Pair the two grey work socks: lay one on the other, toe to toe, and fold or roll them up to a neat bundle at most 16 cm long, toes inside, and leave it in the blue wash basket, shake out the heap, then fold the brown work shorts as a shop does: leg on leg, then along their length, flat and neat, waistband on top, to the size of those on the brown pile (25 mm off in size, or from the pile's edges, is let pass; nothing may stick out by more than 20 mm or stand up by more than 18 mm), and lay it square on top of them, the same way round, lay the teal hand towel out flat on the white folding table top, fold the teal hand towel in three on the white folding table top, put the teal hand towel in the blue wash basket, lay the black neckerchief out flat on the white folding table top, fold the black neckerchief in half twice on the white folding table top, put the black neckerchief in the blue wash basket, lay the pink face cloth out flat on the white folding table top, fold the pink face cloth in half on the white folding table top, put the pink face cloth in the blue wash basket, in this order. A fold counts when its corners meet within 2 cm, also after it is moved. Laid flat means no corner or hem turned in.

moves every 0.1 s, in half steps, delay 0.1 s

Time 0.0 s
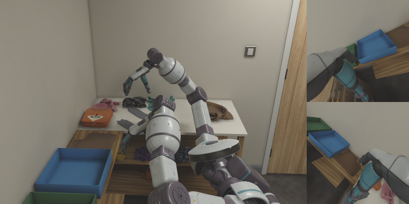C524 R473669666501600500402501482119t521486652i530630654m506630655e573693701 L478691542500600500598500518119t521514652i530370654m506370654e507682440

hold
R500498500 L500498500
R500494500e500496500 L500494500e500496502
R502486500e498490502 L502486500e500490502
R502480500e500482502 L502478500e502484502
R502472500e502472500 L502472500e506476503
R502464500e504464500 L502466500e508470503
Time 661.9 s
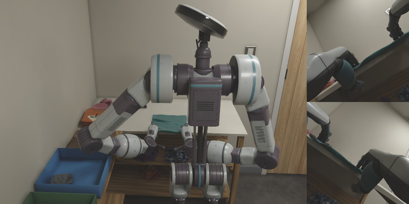C524 R553759682506561579497421561060t521518653i530598655m506599654e649724568 L499759690505561579490579439060t521482653i530402655m506402654e413696566

R500504500
R500504500 L500504500i501502500
Ri500498500 L500504498m500501501
R500502498 L501504494
R500502496 L499504488
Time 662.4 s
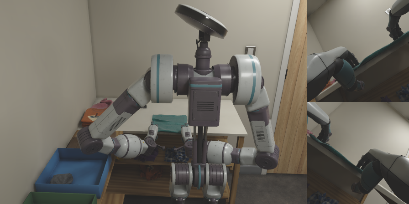C524 R553759682506561579497421561061t521518653i530599654m506599654e649724567 L499759690505561579490579439061t521482653i530401655m506401655e414696565

R501502494i500497500 L499502484
R501502494i500496500 L499502484i500503499m500503499
R501502494m500498500 L499504484i499504499
R501502494i500495501 L499504484m500503499
R501504494 L500502482
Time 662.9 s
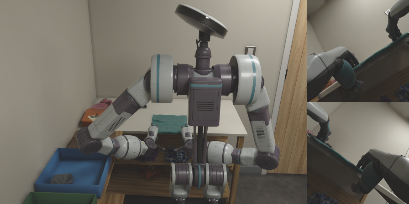C524 R553759681506561579497421561061t521518653i530600655m506599655e650724566 L499760686505561579490579440061t521482653i530401654m506401655e413695563

L499502484i500504500m500503500
Ri500494500m500497500 Li500504500m500503500
R500502498i500493499
hold
Ri500493499 Lm501503499
R500504500 L500504500
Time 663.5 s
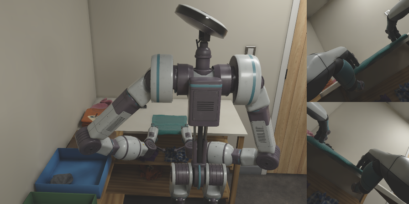C524 R553759680506561579498421561060t521518653i530598655m506598655e650724566 L499760684505561579490579440060t521482653i530402654m506402654e412694562

Rm500498499
Ri500495499m500497499 Lm500502500
R500502502502500498500t501504500i500499500m500495500 L500502502502502500500t500496500i500504500m500504500
R500498504506498499500t501505500m500495500 L499498506506502501500t500495500i500505500
R499496506510498499500i500499500m500495500 L499498508510502501500m500505500
R501496508514500499500t500504500i500499500m500494500 L501498508514500499500t500496500i500505500m500505500
R501498508514500499500t500504500i500501500m500494500 L501500506514500499500t500496500i500504500m500504500
